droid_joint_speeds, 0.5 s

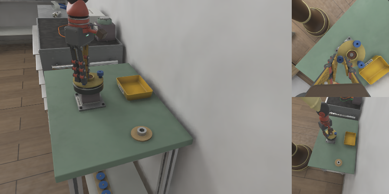R joints -19 27 33 81 0 39 -131, 616 201 142, 0 0 -100, 50 87 0, 22. Torso joints 411. Camera 662 -508 507, 22 81 -54, 97 -21 9

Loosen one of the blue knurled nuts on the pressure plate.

[0.00, 0.00, 0.00, 0.00, 0.00, 0.00, -1.06, 0.75, 0.000]
